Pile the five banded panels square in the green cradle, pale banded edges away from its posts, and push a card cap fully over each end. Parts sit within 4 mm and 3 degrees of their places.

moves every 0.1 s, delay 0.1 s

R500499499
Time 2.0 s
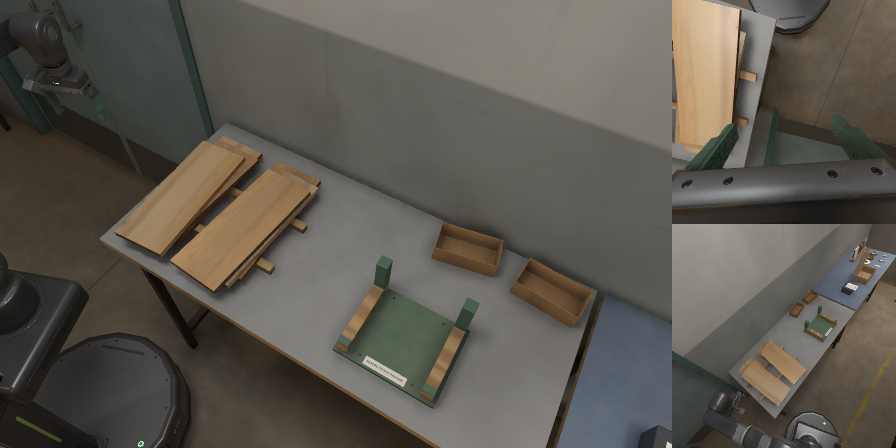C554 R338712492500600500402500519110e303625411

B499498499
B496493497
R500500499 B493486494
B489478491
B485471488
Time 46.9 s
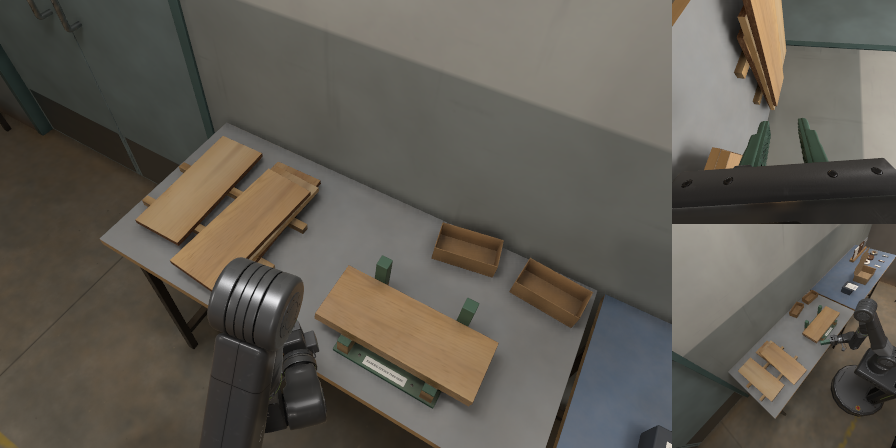C554 R468746376480516597477403512032e466646327

R446494524511504488500
R446496525512506489500
R446497526513509490500
R446498525514511491500
R448499524514514494500
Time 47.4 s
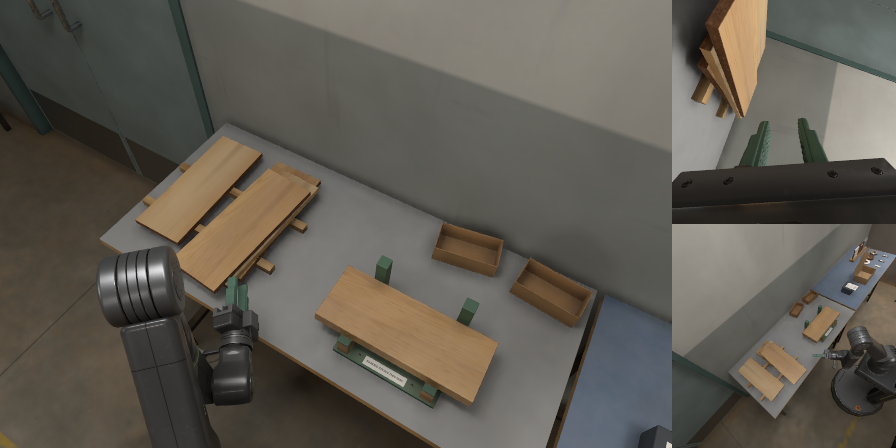C554 R438744391495496600458409495032e424655334

R449499524515518497500
R450500523515522502500
R452503522514524506500
R454508521512527511500
R456514520509528515500
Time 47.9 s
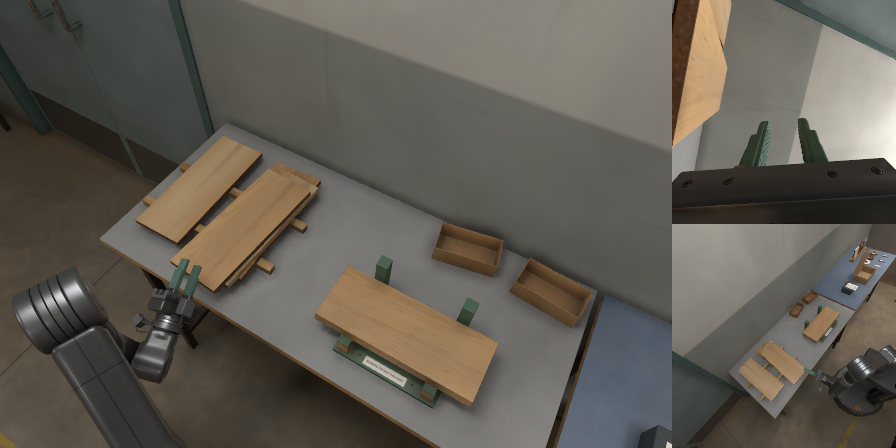C554 R411746404537473589459409489032e394670331

R458523518506527518500
R460531517503526521500
R463536516500523521500
R467537514497519520500
R476529510497514516500
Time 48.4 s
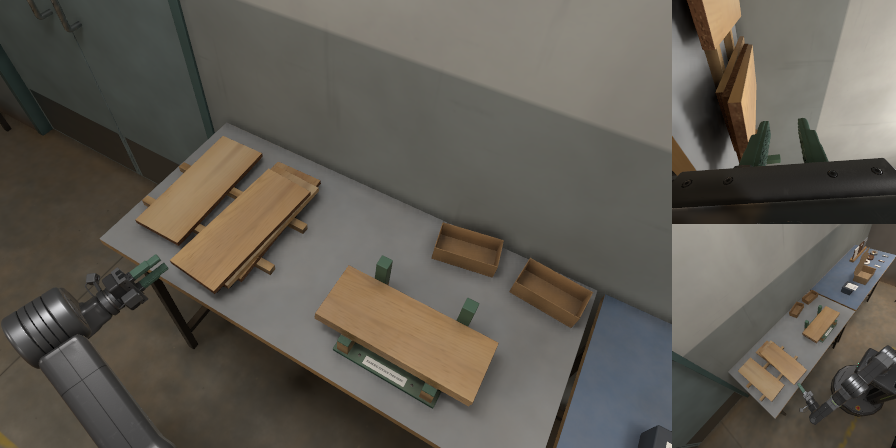C554 R389763412579491560490400498032e381692335

R485518506499509511500
R494508503500504505500
R499502501
hold
hold
R501499500500500501500
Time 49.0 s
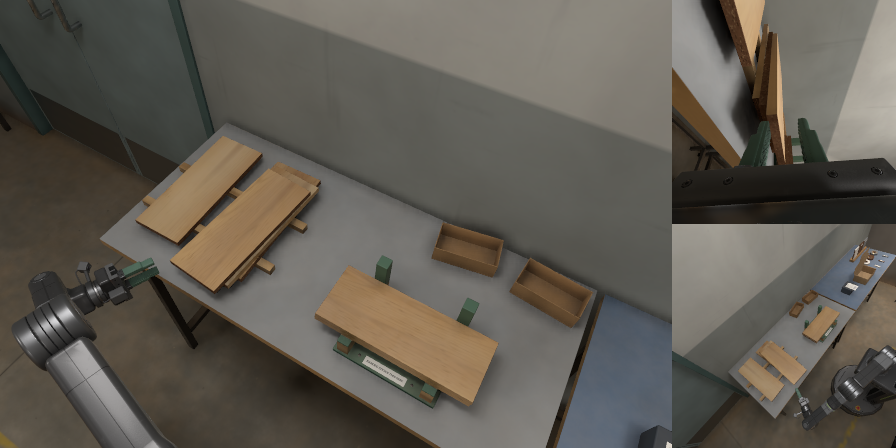C554 R385769414585500553500400500032e380698337

hold
R504502501500500500500
R508505503
R513508506
R518509509
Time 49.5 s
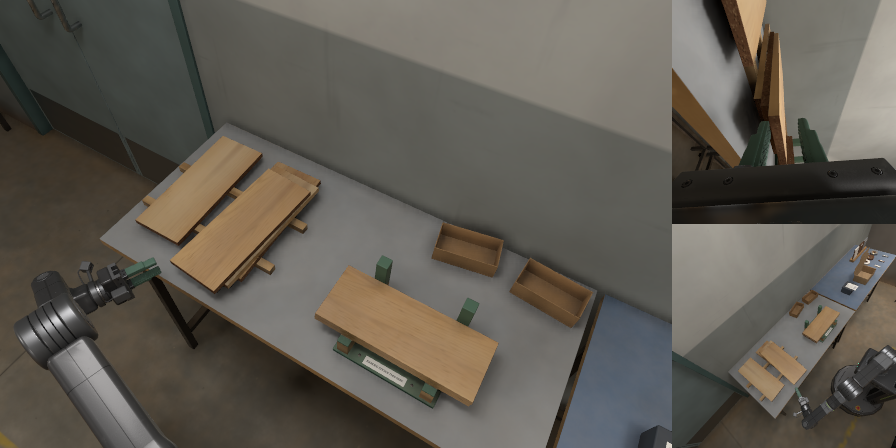C554 R387770416585500553500400500032e381699339

R520508511
R519504511
R514501508
R510499505
R505499501
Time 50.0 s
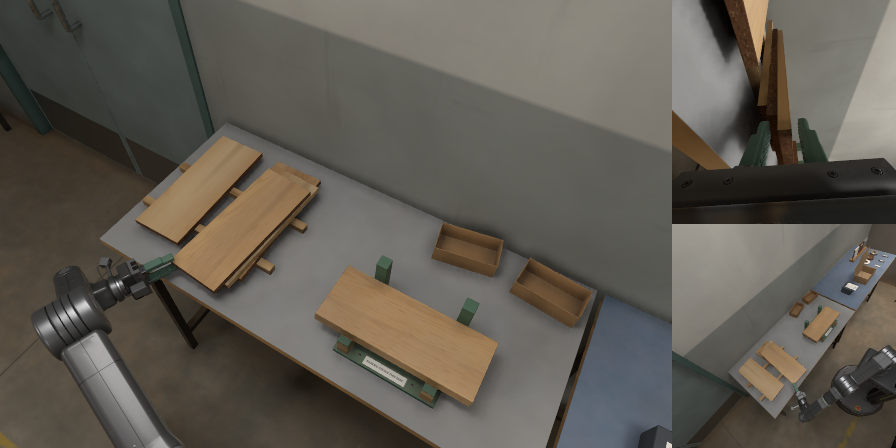C554 R395773421585500553500400500032e385700342

hold
R501499499
R501499499500500500468
hold
hold
hold
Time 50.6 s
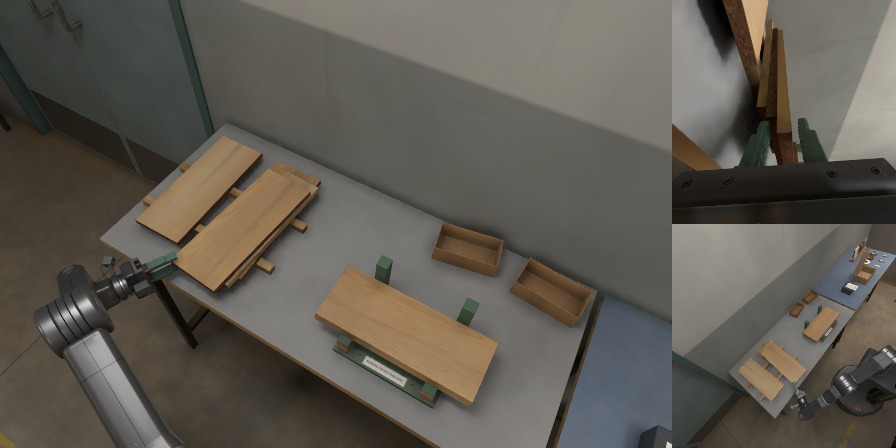C554 R397773421584500553500400500028e385700343

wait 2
R500500499
R495500497
R490500493
R485500489
R482500487
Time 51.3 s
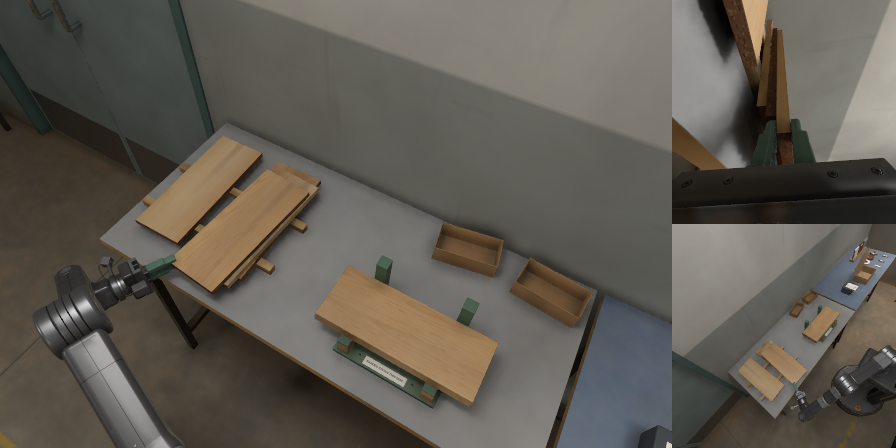C554 R394773420585500553500400500016e384700341

R482500488
R485500490500499500515
R491500494
hold
R499500498
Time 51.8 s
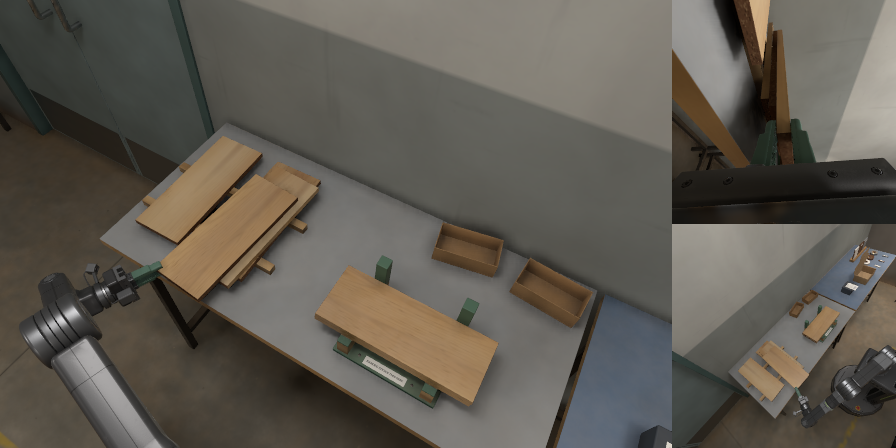C554 R387773416584500554500400500018e380701339

hold
hold
hold
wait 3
R502498499
hold
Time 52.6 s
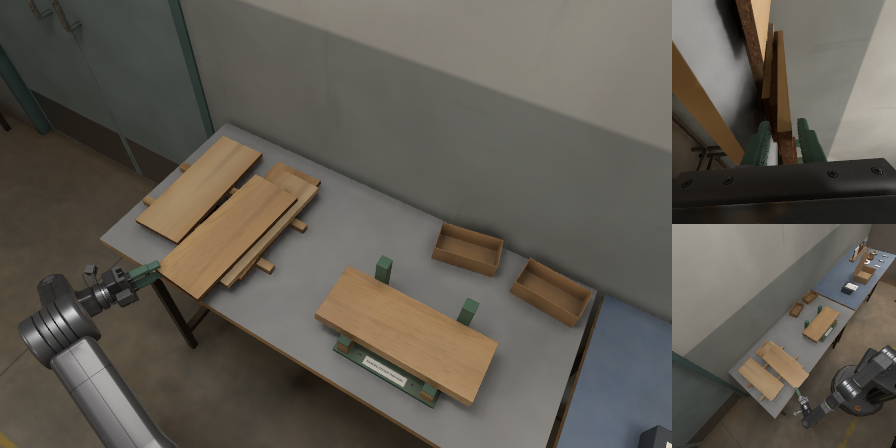C554 R387773415584500554500400500031e380701338

R502499499
hold
hold
R506499503
R511500507
R516500510
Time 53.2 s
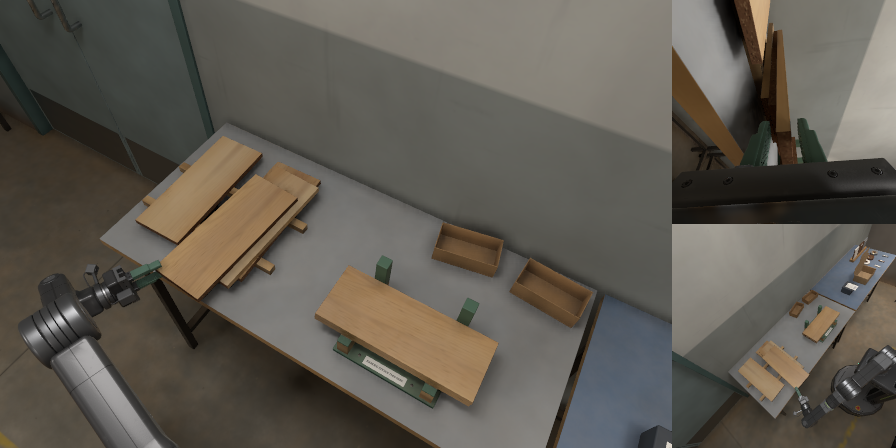C554 R389773416584500554500400500031e382700340

R517500511
R516499510
R513499507500500500469
R507499503
hold
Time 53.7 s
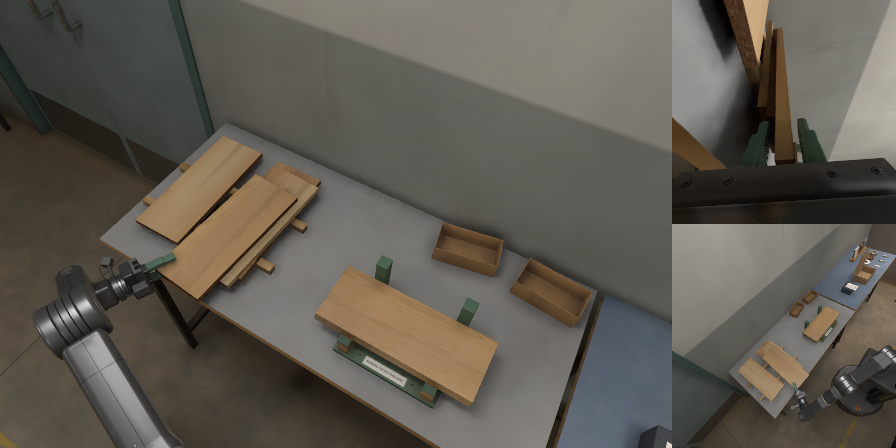C554 R397773422584500554500400500031e386700343

hold
hold
hold
R500499500
R500495500
R501489499
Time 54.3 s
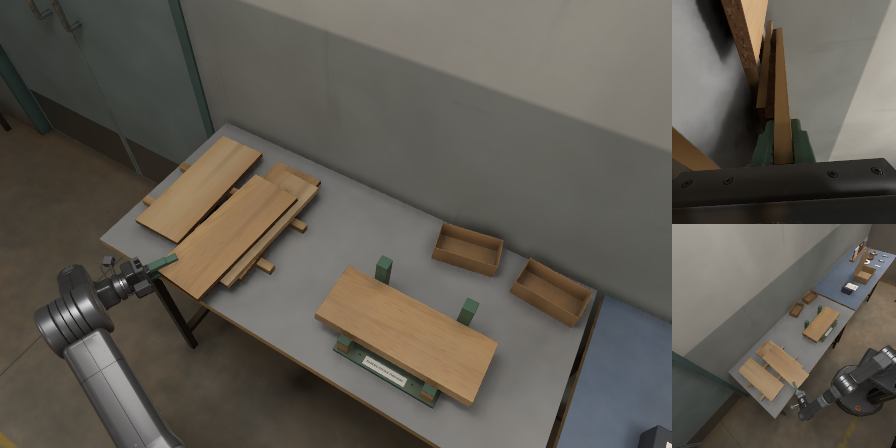C554 R396773422584500554500400500016e386700343

R505480497500499500500
R510473495501497500500
R519468490503493498500
R529467485505490495500
R538471480504487495500
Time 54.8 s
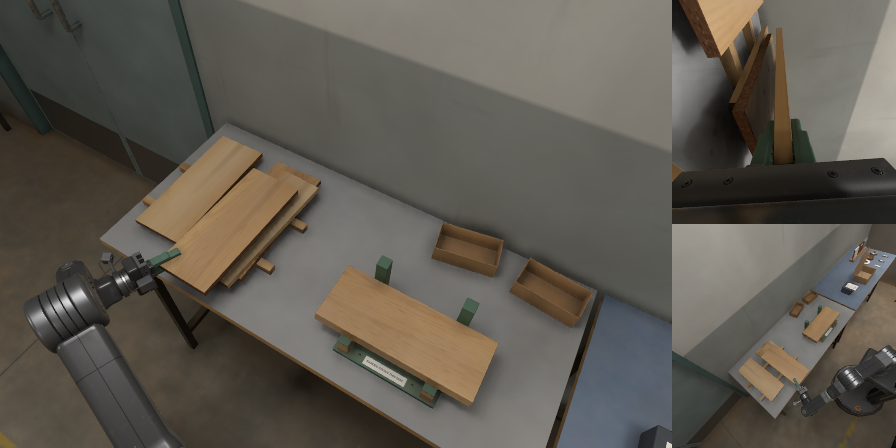C554 R404761418577503564503400502016e392680337

R545477477503484496500
R548480474503483497500
R549480473503483497500
R549481473503483497500
R549482473503483497500
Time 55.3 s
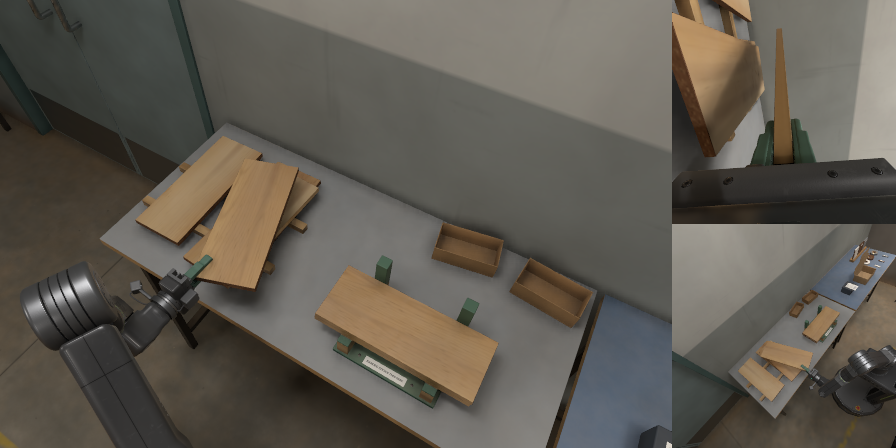C554 R430751405549502587501400502016e408658329

R549483474503483498500
R549484473504483498500
R549485472504483498500
R548487473503482499500
R545489474503483499500
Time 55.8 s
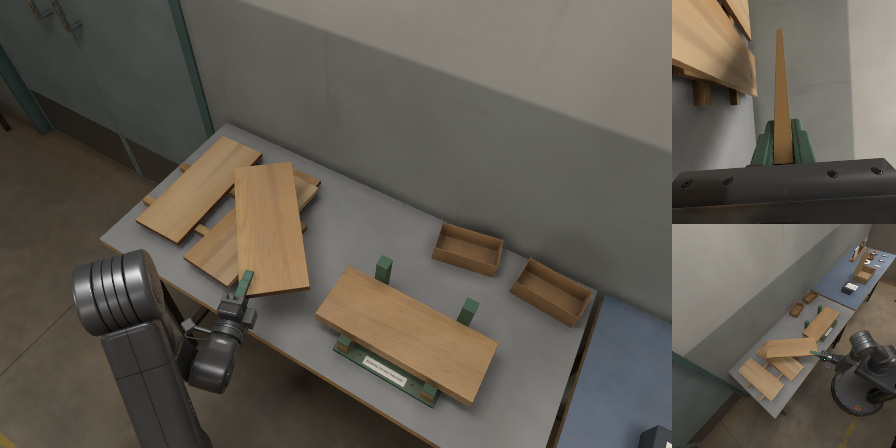C554 R456744390514503599500400503016e433650332

R542490475504484500500
R538491477504485500500
R537492478504487500500
R536491479505487500500
R536492479505487501500
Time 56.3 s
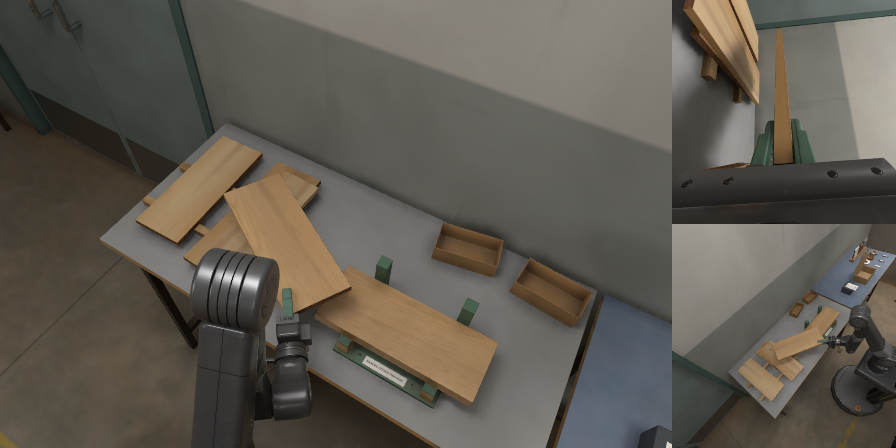C554 R477741378483504598499400504016e475649327

R537493478505487501500
R539493478505487500500
R543493476505485500500
R547495473505484501500
R550497470505486501500
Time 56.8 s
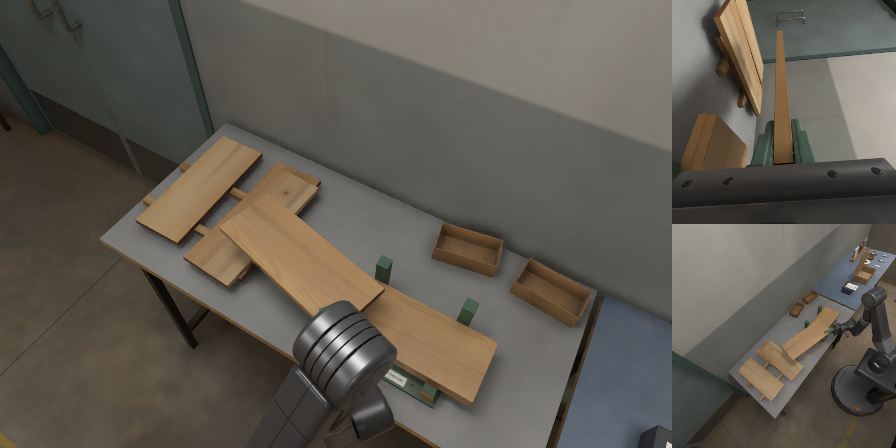C554 R499739364454503589498400503016e508649302

R552499470504489501500
R553499471504492502500
R553501472504495502500
R554502472
R554503473504501501500
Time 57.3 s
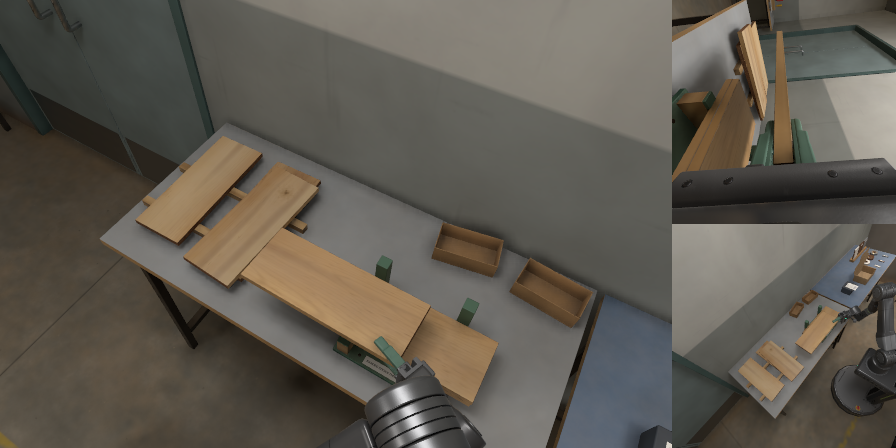C554 R527741347440503580498400503016e526658284

R554503473
R553504474
R547504478
R539503482
R528501488
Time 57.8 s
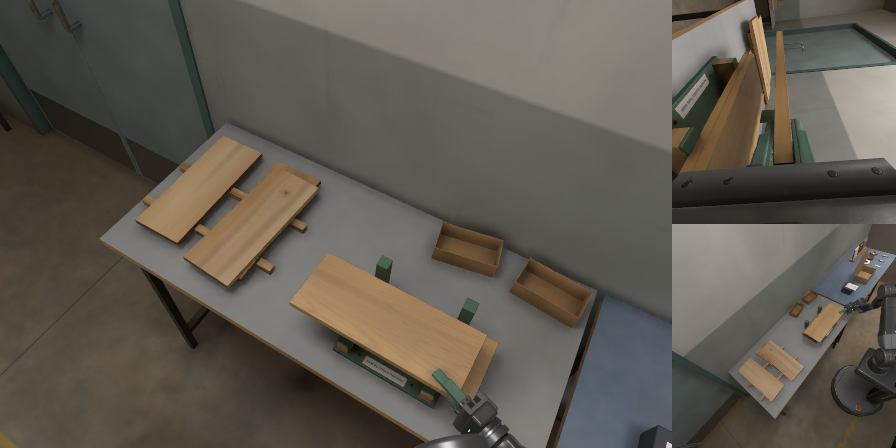C554 R554744333441503580498400503016e538668272

R517499493
R507498498
R502497501
R500497501504499503500
R499497501505499504500
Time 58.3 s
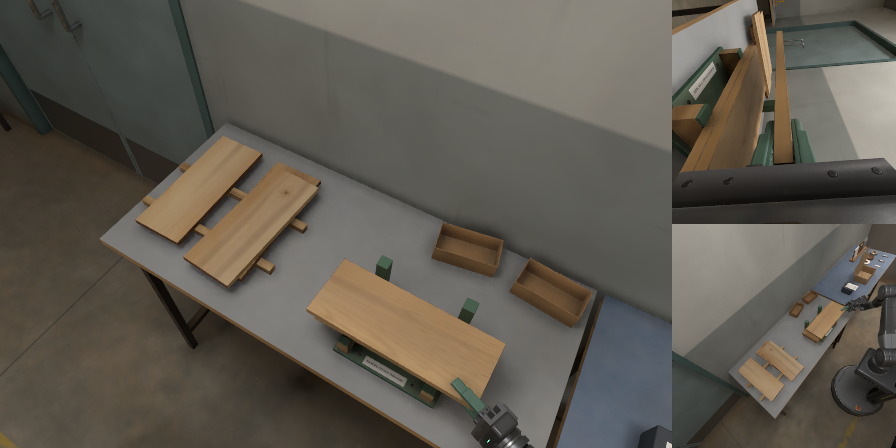C554 R559745331441503581498400502016e540671270

R498497500505500504500
hold
R498499500
R498509501504499503500
R498521501
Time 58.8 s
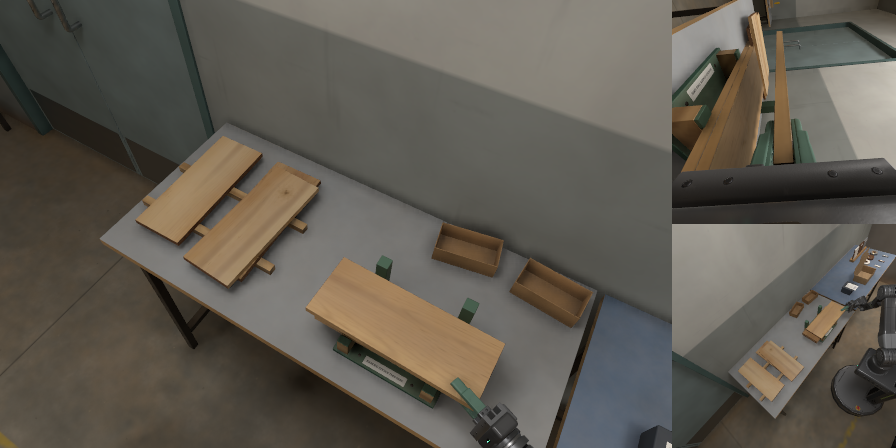C554 R558747331440500580500400500016e541674271

R498530501504499503500
R497533500
R497526500504500503500
R498515500
R498507500
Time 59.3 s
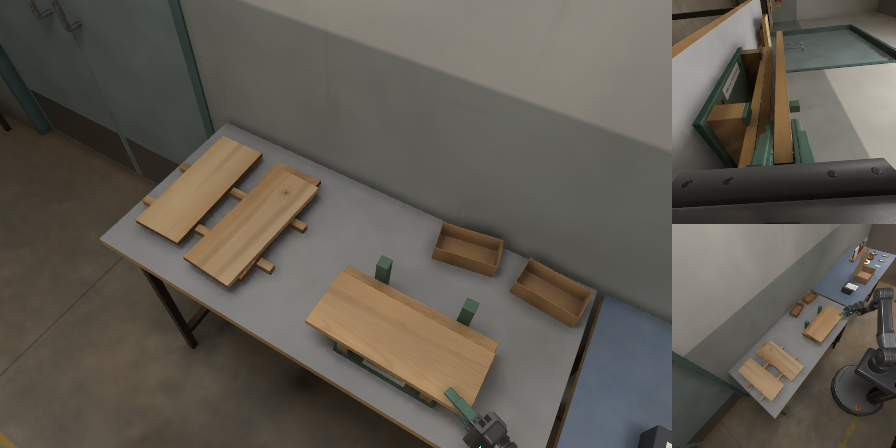C554 R558763331440499580501400499016e548686272

R498504500500500500516
R498501500
hold
hold
hold
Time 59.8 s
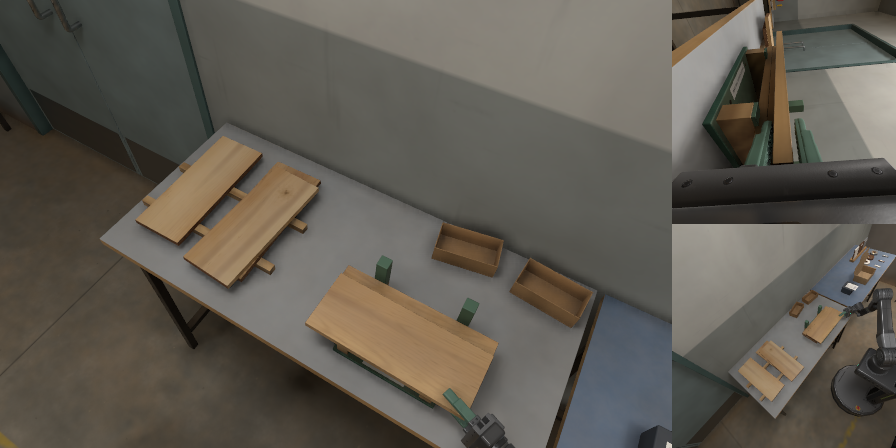C554 R558764331440500580500400500032e548686272

hold
hold
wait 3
R497499499
hold
R498499500
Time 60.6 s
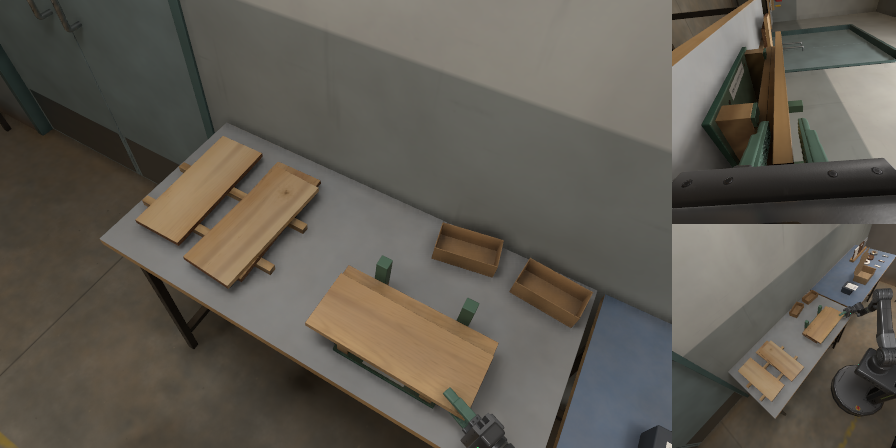C554 R558764331440499580501400499032e548687272

hold
hold
R494499492
R488499484
R479498480499501499500
R470497484496502498500
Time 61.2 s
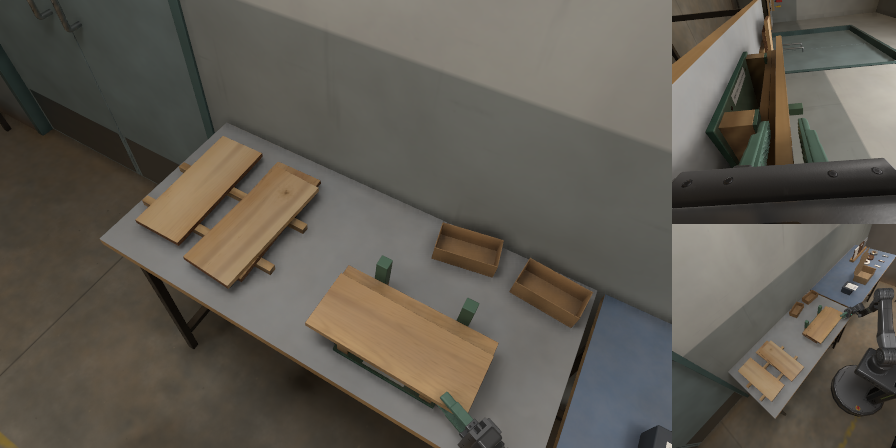C554 R554764327440499580501400500032e547684268

R461495501492504495500
R456493518488506492500
R454492526485507491500
R456493526484508490500
R460494525484508491500
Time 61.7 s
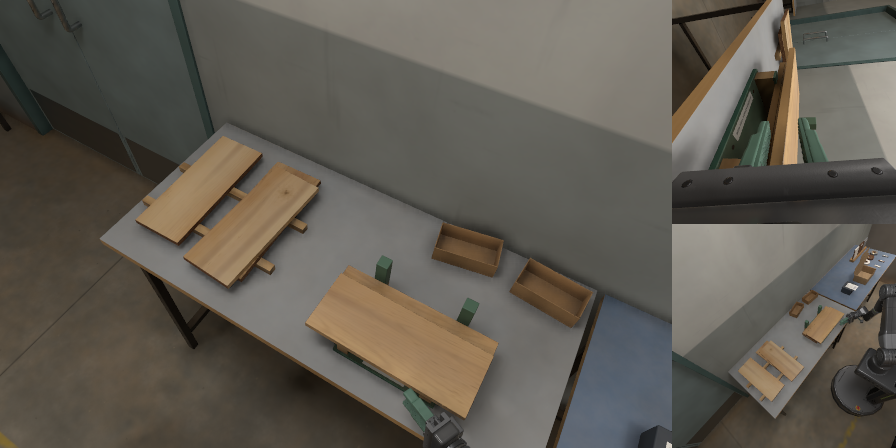C554 R533761332450522584490403520032e531660274

R465494523486507492500
R478497519490504494500
R492499516495502497500
R503500515498501499500
R508501516
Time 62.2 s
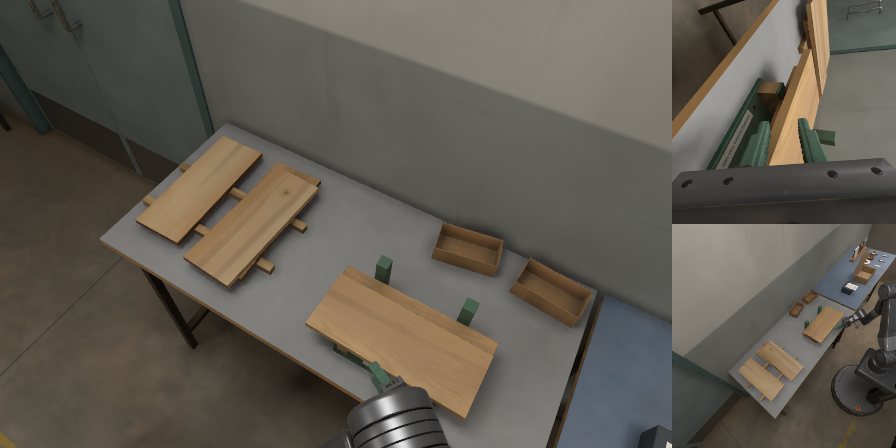C554 R521760343461543582482410539032e517649283

R510500517
R512499518
R510499517
R508500514
R505500510
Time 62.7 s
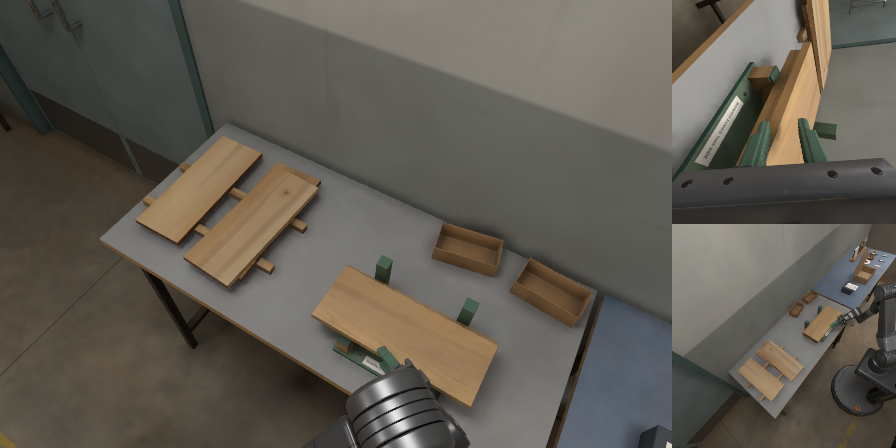C554 R526760352461543581482410539032e518651288

R503499506
R502499503
hold
hold
hold
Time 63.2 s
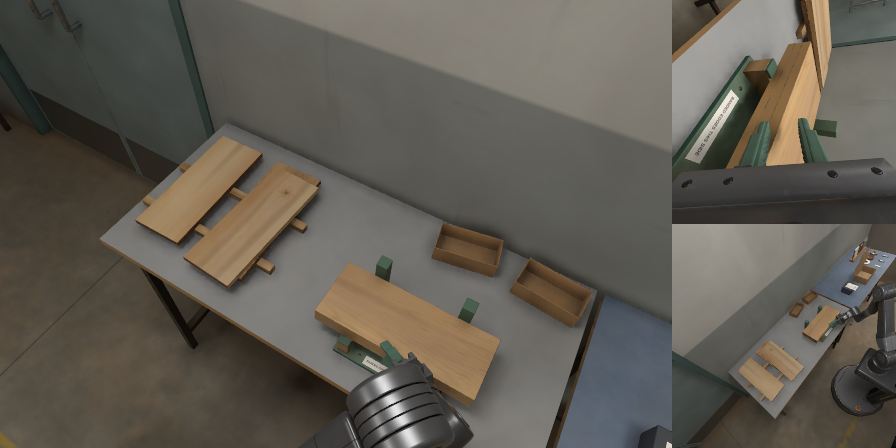C554 R527760354461543581482410540032e518652289

R497497499501501500500
R491496495501502501507
R477496496502505505500
R464496501503509509513
R453499513504512513500
R446504522503514514506
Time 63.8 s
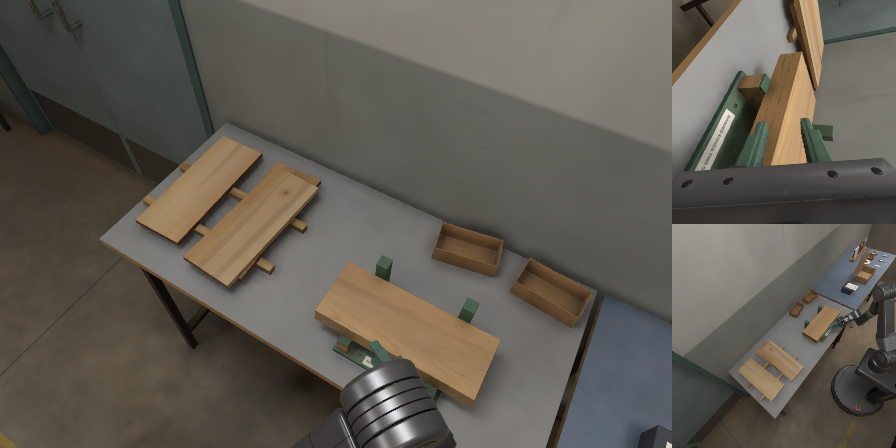C554 R516758354465537586496407538045e514650295

R443508526501514511500
R443508526499512507503
R445508524499508502500
R448508522499506498500
R450508522500505495500
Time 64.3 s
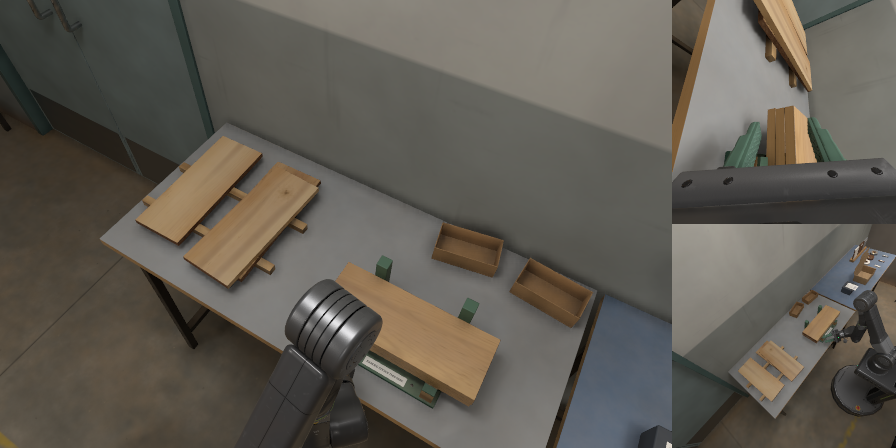C554 R486763367479532592516408536054e489654327

R450507522501504493500
R450506523503504491500
R451506523505505491500
R450506523507507491500
R449505523509509492500
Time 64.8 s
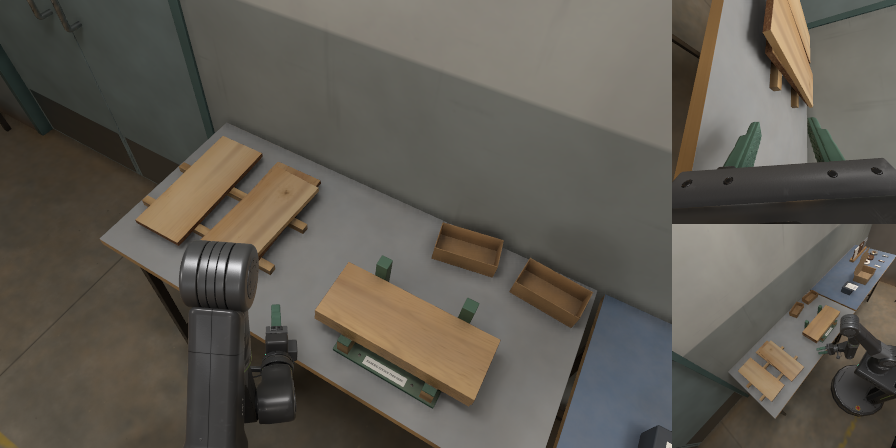C554 R459767380491529595505405530054e442662345

R448504524511511493500
R449504523513514495500
R453503521514516498500
R465502515512513501500
R479502509508509502500
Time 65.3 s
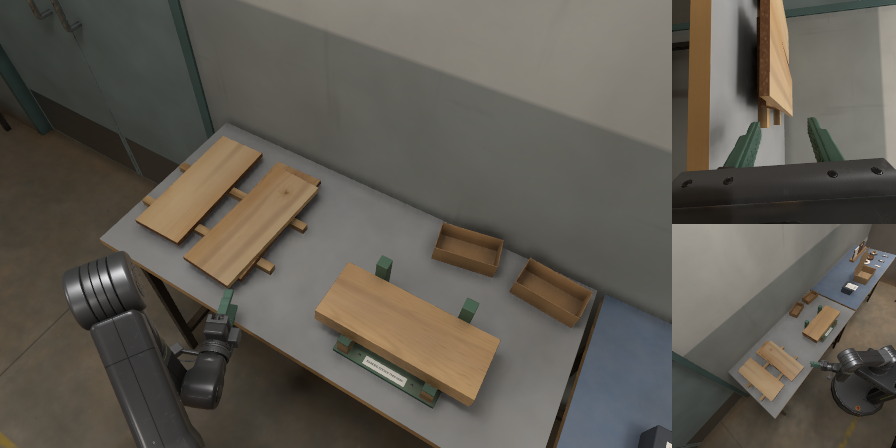C554 R432769393516507598501400507054e403674341

R491500504504505501500
hold
hold
hold
hold
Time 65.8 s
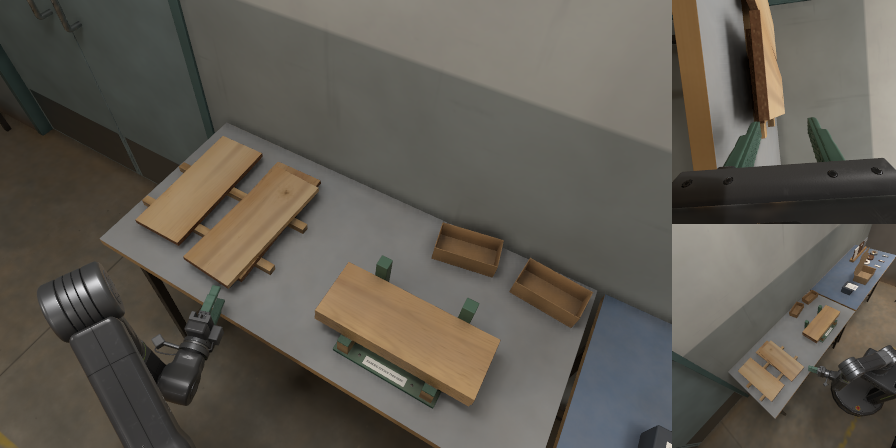C554 R428770395522503597502400502054e400675340

hold
R502500499
hold
hold
R501499499
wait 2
R502502503
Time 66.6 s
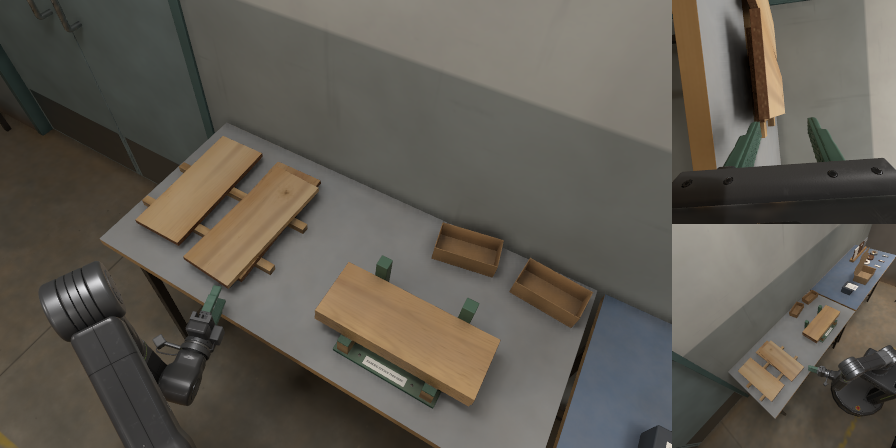C554 R428770395522503597502400502054e400676340

R503506508
R504509513
R505510517
R506507520500499500500
R506503519
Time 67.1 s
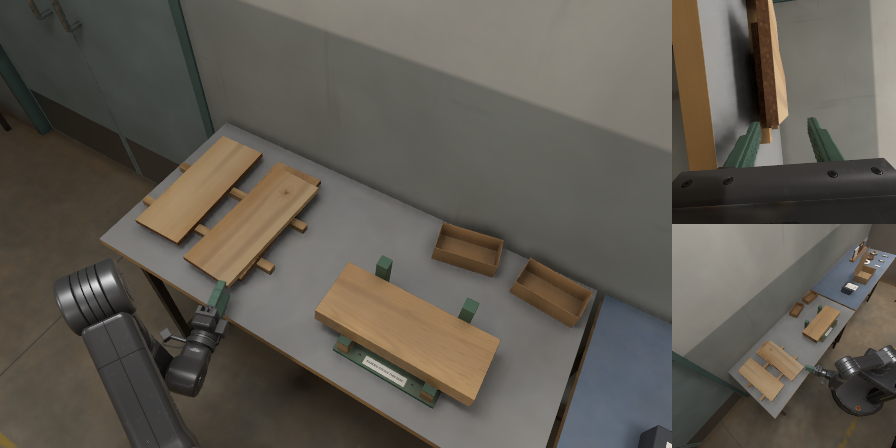C554 R430774403522502598502400502054e404680345

R504500514
R502499509
hold
R501499500
R500499499500500500460
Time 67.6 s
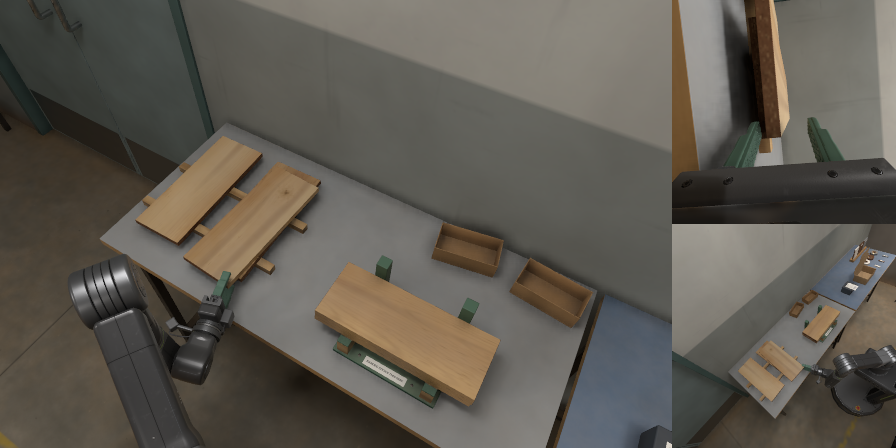C554 R432774407521503598502400502054e407680346

R500499499500500500460
R500499499500500500460
R501499499500500500460
R501498499500500500476
hold
hold
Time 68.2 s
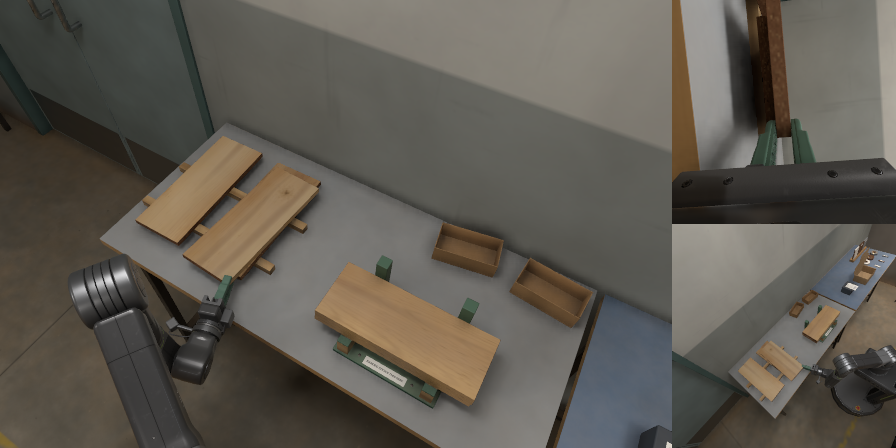C554 R432774407521503598502400503016e407679346

hold
R500499498
R499499493
R497499486
R496498481
R496498479
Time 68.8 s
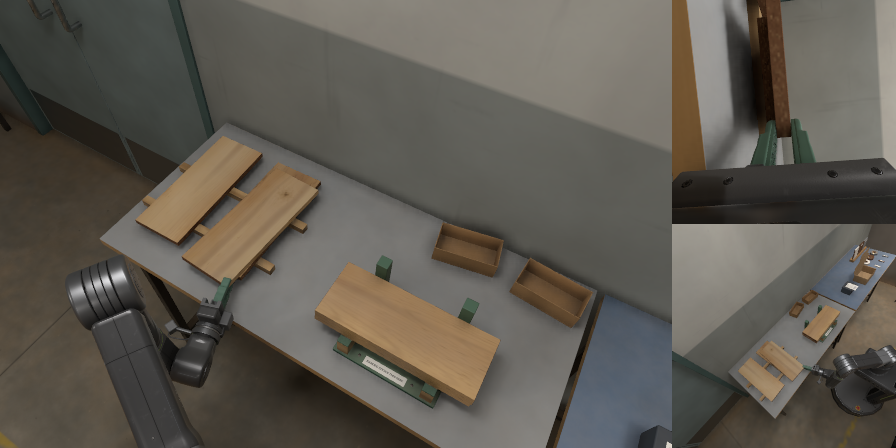C554 R431775404522503598502400503016e404680345

R496499480
R497499484500500500538
R499499491
hold
hold
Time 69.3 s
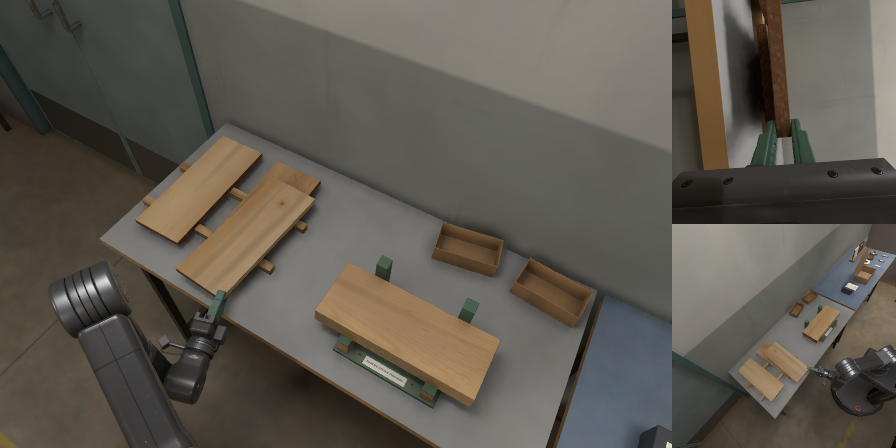C554 R429774396522503598502400502016e400681343

hold
hold
hold
hold
R501499505
R503499512
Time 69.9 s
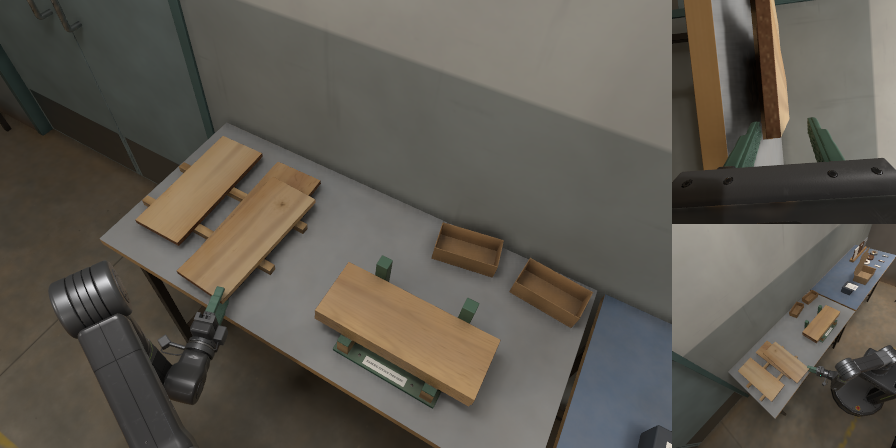C554 R429774397521503598502400502054e401680344

R505499517
R505499519
R504500518500501500500
R503500514500501500460
R501499507500500500460
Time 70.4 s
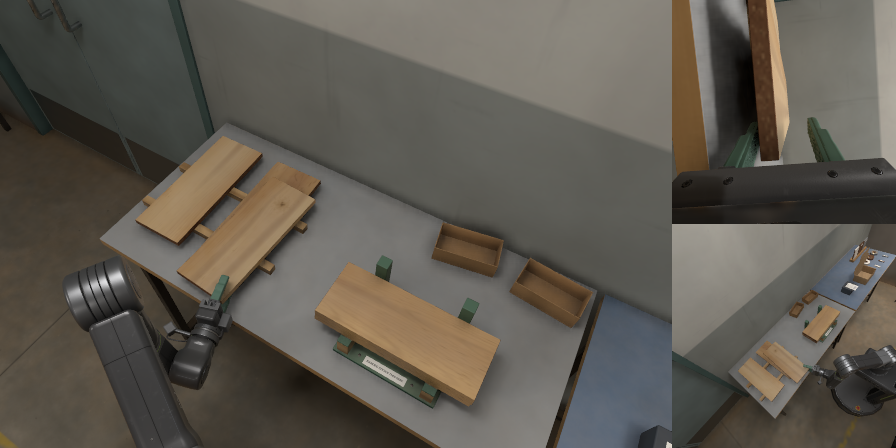C554 R431774406522502597502400502054e406680346

R501499501500500500460
hold
R501499499500500500461
hold
R500498499
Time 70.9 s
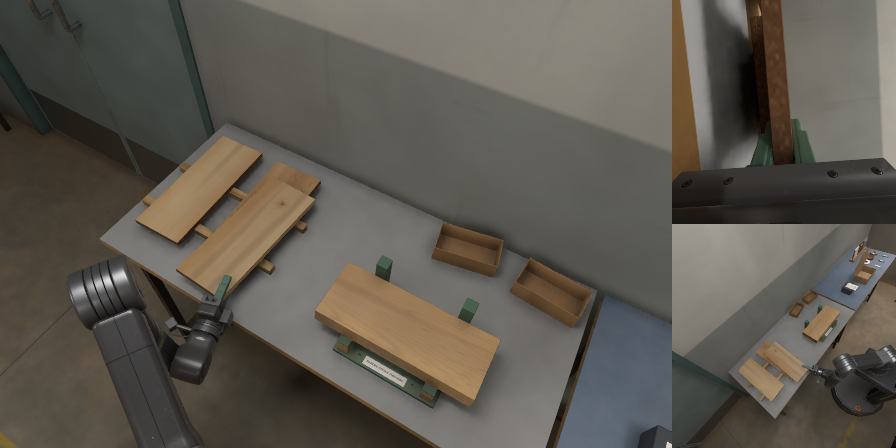C554 R431775408522503597501400502016e407680346

hold
R500498499
R500494499
R501488499
R503479498502501500500
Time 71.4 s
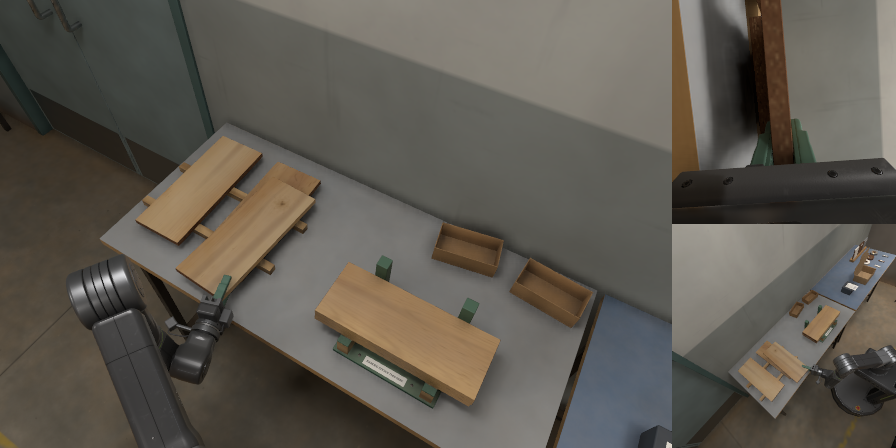C554 R431773408523504597502400504016e407677345

R506471496504503499500
R512461493506507498500
R518456491506510497500
R526456487505514497500
R531458485505517498500
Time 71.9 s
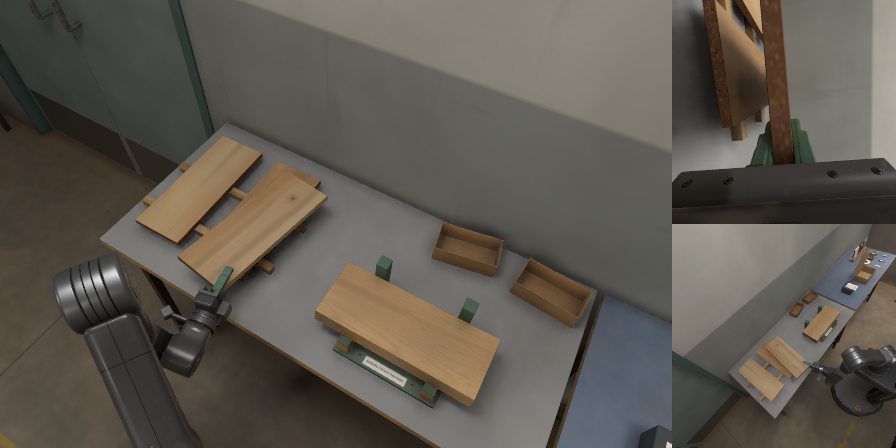C554 R438757404535505593502400505016e414659334

R533461483505519498500
R533464482504519497500
R533469481504519497500
R533474481504519497500
R533479482504519497500
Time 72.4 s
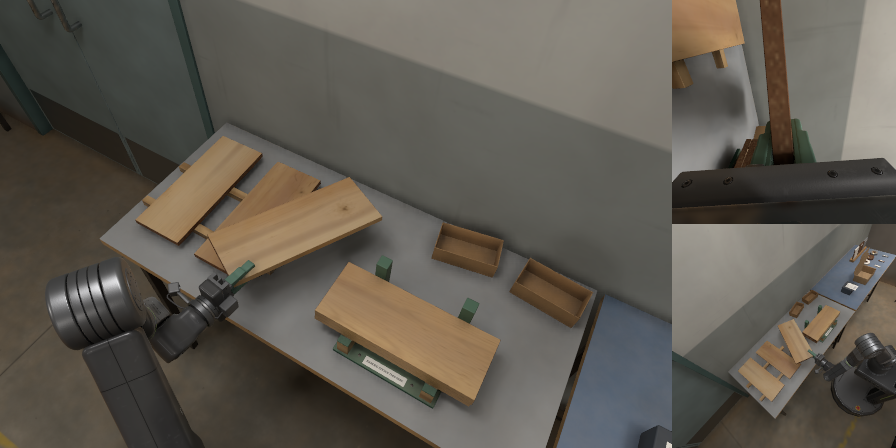C554 R456739395568505573503400503016e423646323

R534482481503519496500
R533486481503519496500
R532490480503519496500
R531494480502519496500
R531498479502519496500
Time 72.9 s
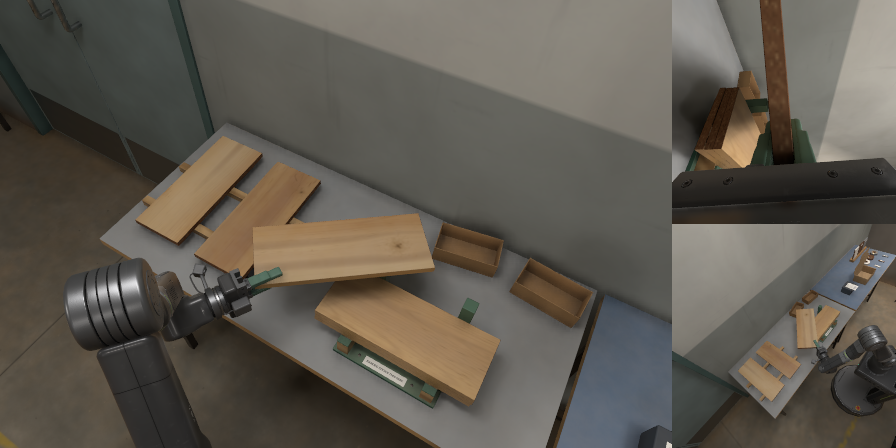C554 R473733385591504541504400502016e431644324

R531503480502519496500
R531507480501519496500
R530511479500518496500
R529514479500518495500
R525514481500516495500
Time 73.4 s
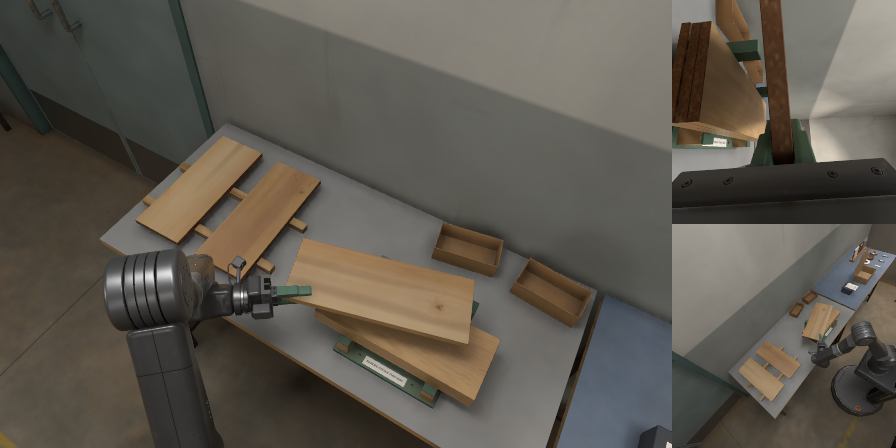C554 R490738374600504503504400501016e440651334

R520512485500513496500
R514508489500509496500
R509504492500505496500
R504500496500502496500
R501498498
